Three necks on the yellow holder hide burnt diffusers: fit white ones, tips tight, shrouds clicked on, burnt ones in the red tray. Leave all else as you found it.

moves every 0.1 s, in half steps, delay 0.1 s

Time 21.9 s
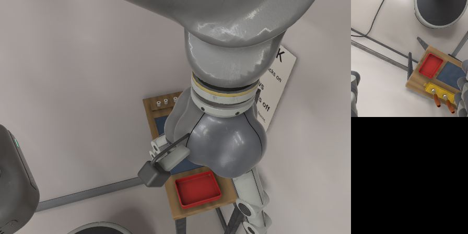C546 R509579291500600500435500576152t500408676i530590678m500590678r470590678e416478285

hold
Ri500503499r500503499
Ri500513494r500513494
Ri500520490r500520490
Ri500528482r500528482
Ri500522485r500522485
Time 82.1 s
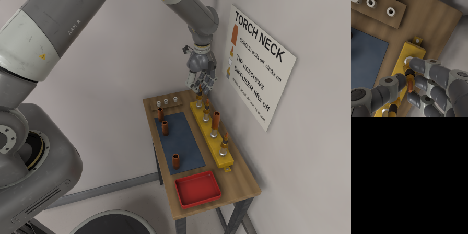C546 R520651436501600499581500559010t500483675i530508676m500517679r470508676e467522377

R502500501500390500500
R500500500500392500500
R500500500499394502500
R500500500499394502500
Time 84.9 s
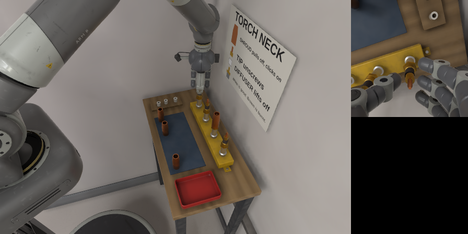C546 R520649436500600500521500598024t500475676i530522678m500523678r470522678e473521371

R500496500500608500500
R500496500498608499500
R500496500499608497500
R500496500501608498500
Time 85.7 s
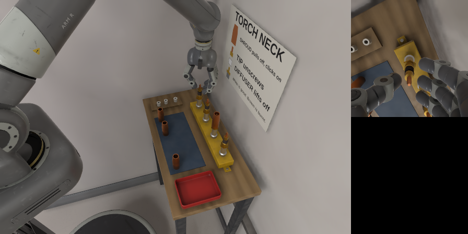C546 R520647436500600500595500469024t500476676i530522678m500523678r470522678e461520382

R498500499500608500500t500503500i500496500m500496500
R500500500500608500500t500502500i500499500m500499500r500499500
R500500500500608500500t500500501
R499500502500608500500t500502500i500499500m500499500r500499500
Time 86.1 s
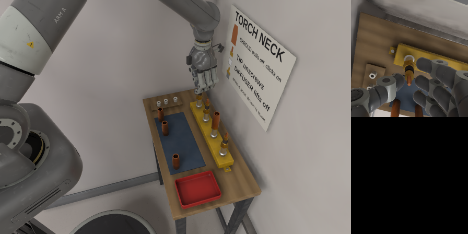C546 R520647436500600500540500408016t500480676i530518678m500519678r470518678e454522388

R500500500498608499500t500501500i500500501m500500501e475514525
R500500500498608499500t500505500i500496500m500496500r500495500
R500500500499608497500t500505500i500495500m500495500
R500502500501606498500t500505500i500494500m500494500r500495500
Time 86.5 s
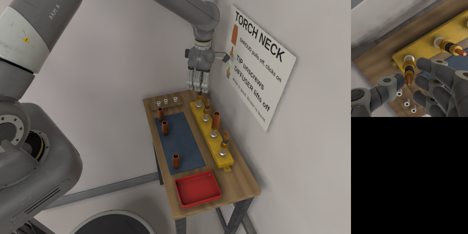C546 R520647436500600499468499405015t500481676i530518678m500519678r470517678e448525394

R500500500500574500500t500505500i500495500m500495500r500495500
Rt500500499i500495500m500495500r500495500
R501500498500468500500t500499500i500494500m500498500r500495500
R499500497500414500500t500502500i500499500r500499500
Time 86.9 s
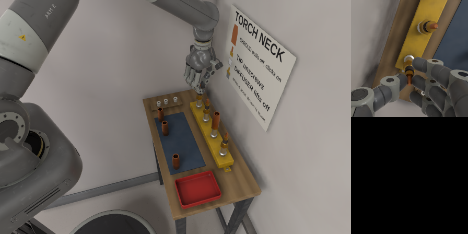C546 R520647436500600499417499444005t500485676i530512678m500513679r470511678e444528397

R501500498500388500500t500506498i500499499m500498499r500499499
R500500500500384500500t500510496i500499498m500496498r500499498
R500500500500384500500t500511495i500498498m500495497r500497498
R498500499499384502500t500510496i500498499m500495498r500498499
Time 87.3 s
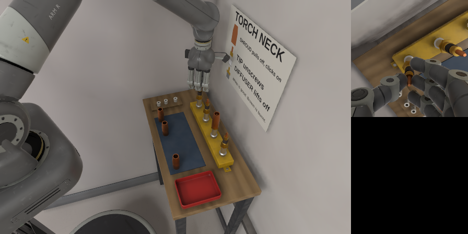C546 R520647436500600499479500402004t500485676i530509677m500513679r470508677e449524392

R498498499499384502500t500509497m500494498
R499498497501384503500t500508497
R499498497502384501500
R500500496500384500500
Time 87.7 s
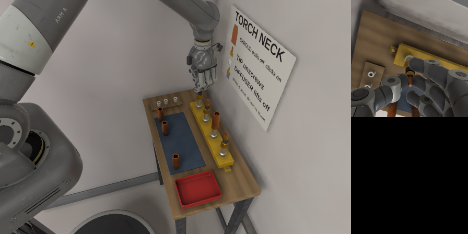C546 R520647436500600499564499423004t500487676i530507676m500514678r470506676e456521386

R500500496500386500500
R502498497499388502500
R502498497499390502500
R502500497499390502500
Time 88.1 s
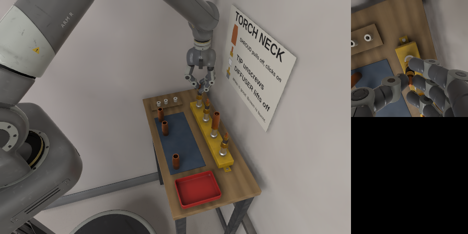C546 R519647436500600499600500500004t500487676i530507676m500514679r470506676e462520380

R501500498501390503500
R503500499501390503500
R501500498500390500500
R500500500500390500500m500491497e530506471
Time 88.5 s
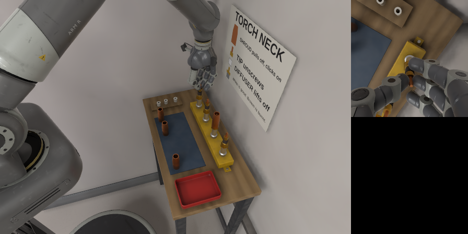C546 R520647436500600499566501576003t500488675i530507676m500514679r470506676e469520375

R500500500499390502500
R501500498499392502500
R500500500500396500500
R500500500500396500500
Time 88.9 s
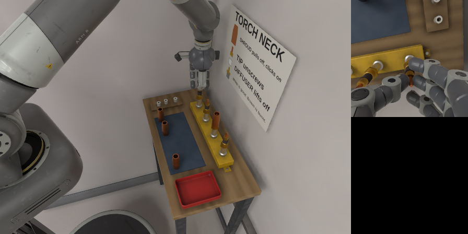C546 R520647436500600499487501599003t500488675i530507676m500514679r470506676e475521369

R500500500499394502500
R500500500499394502500
R500500500500396500500
R498500499500396500500
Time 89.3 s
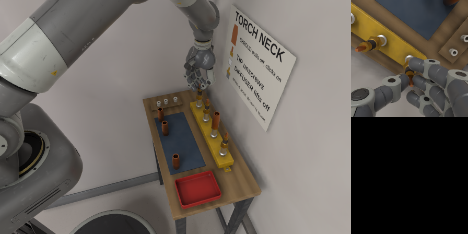C546 R520647436500600499419501559003t500488675i530507676m500514679r470506676e479523365

R498500499499398502500e535524467
R500496500499418502500e542530459
R500486500502460501500
R500482500
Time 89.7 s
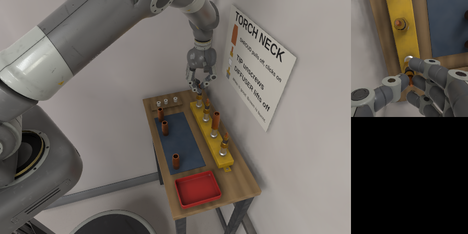C546 R520647436500600499401500489003t500488675i530507676m500514679r470506676e486527358

R499488502500500500500
Rt500506498m500491496
hold
hold
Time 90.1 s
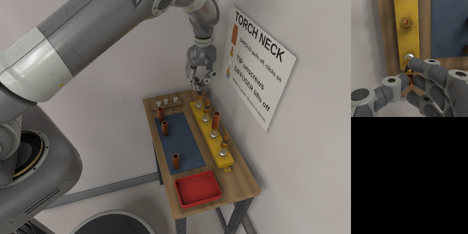C546 R520644436500600500401500485003t500488675i530507676m500514679r470506676e486527357

R493490496500512500500
R485484494499526502500
R475498488500544504500
R463518484500562504500
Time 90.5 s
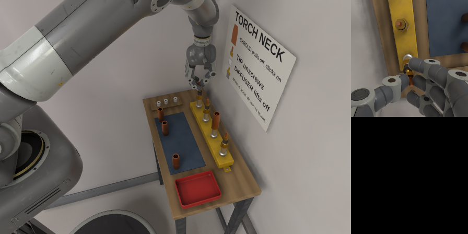C546 R518642435499600499400499494003t500488675i530507676m500514679r470506676e485525356

R458528481502572505500
R456528480502576505500
R457530478504578505500
R456532480504578505500
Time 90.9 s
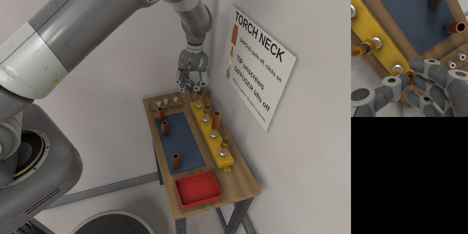C546 R511647432496600501408496539003t500488675i530507676m500514679r470506676e483521356

R455534479504578505500e488482498
R456542480505576503500
R464566482503564502500
R471586486503548502500
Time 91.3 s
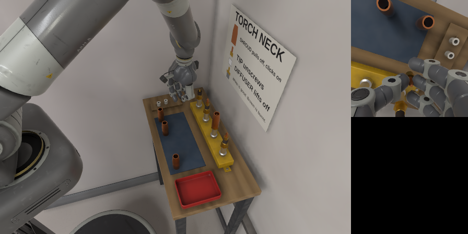C546 R500656427496600508452491587003t500488675i530507676m500514679r470506676e480517356

R483586493502526501500t500505498m500490496
R497568498502508501500
R501544498
R501526498
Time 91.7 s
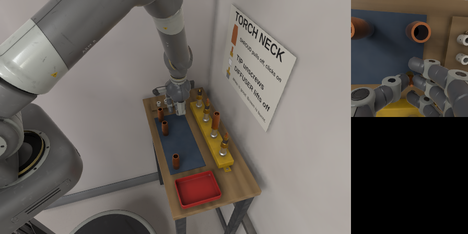C546 R496673425497599510473490596003t500488675i530507676m500514679r470506676e481524363

R500512500
R500504500
hold
hold
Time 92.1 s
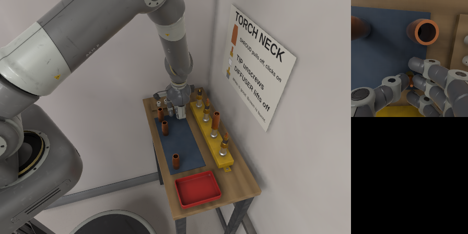C546 R496677425497599510473489596003t500488675i530507676m500514679r470506676e482527364

Rt500504499m500492497
R500498500500498500500t500501500m500497499
Rt500499500i500501500m500501500r500501500
R500496500500502500500
R500482500t500499500i500502500m500502500r500502500
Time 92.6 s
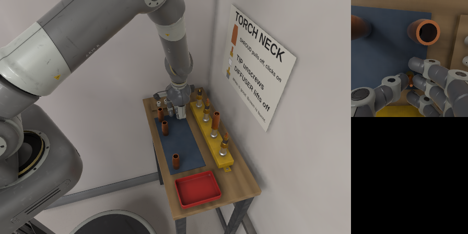C546 R496677425497599510472489596004t500487676i530507676m500515679r470506676e482527364

R500462500t500497499i500504500m500502499r500504500
R502438501t500491500i500509501m500507500r500510501
R507420504498500499500t500488500i500514501m500510499r500514501
R529414514496500500500i500512501m500507499r500513501
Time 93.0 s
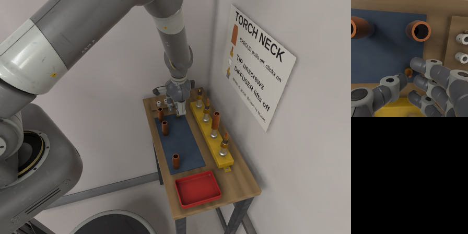C546 R496669425497599510473489596011t500484675i530511676m500518678r470510676e480521361

R551420524492500498500i500509501m500503500r500509501
R567426531491500500500
R573432534489500499500
R573442534490500497500
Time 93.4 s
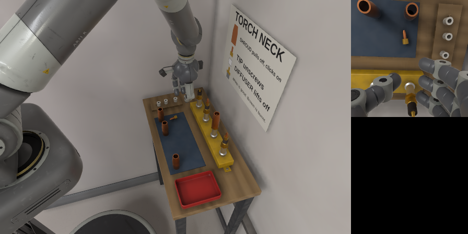C546 R506651430498600506473494596027t500474676i530523678m500525678r470523678e477516359

R566462533490500497500
R542512519
R515560506
R503564499
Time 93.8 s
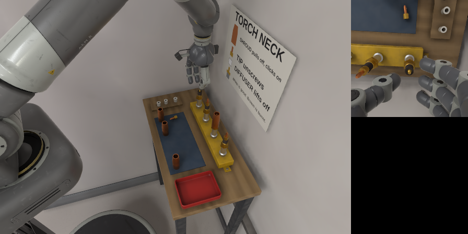C546 R519642436500600500473500596027t500474676i530524678m500524678r470523678e478522364

R500542500t500504500i500496500m500495499r500497500
R498518499501498498500t500505500m500494499r500496500
Rt500505500i500495500m500494500
R500500500t500505500i500495500m500495500r500496500
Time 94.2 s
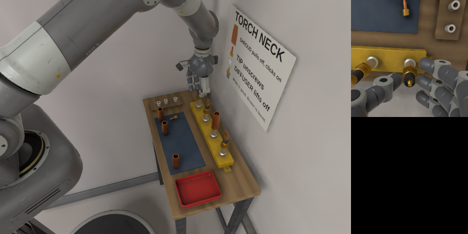C546 R520654436500600499473501596022t500476676i530521678m500521678r470522678e481527366

Rt500505500i500495500m500496500r500496500
Ri500496500m500499500r500496500
Rt500501500i500501500m500499500r500501500
Rt500503499i500500499m500498499r500501500
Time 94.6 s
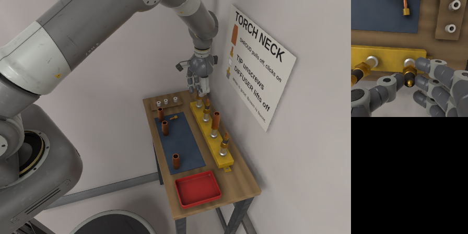C546 R520654436500600500472500596014t500481676i530516678m500518678r470517678e480527366

Rt500505497i500499499m500495498r500499499
R500500500500502500500t500506497
Rt500506498i500497500m500495499
Rr500498500
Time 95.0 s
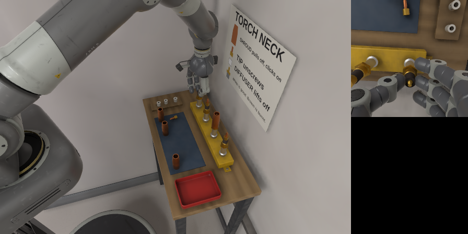C546 R520654436500600500473500596013t500482675i530516677m500518678r470517677e480527366

Rm500494499
Rm500494498
Rm500493498r500499500
R500496500
R500480500
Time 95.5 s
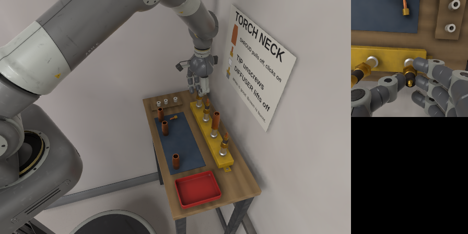C546 R520654436500600500473500596013t500482675i530513677m500518679r470515677e480527366

R500456500
R498426499e489462480
R499406493
R501408466
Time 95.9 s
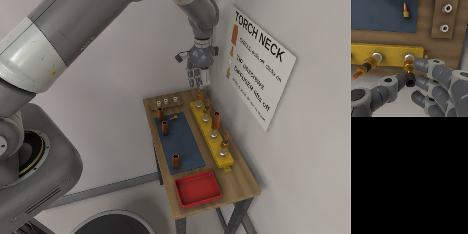C546 R520645436500600500473500596013t500483675i530513677m500518679r470515677e479521364

R499424437
R498464409
R498504393
R499526389
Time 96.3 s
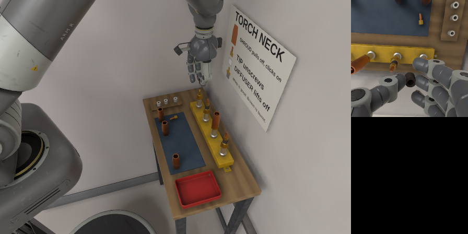C546 R519630420501600500473500596012t500483675i530513677m500518679r470515677e474508352

R498532391
R498534391
R499534389
R499534389
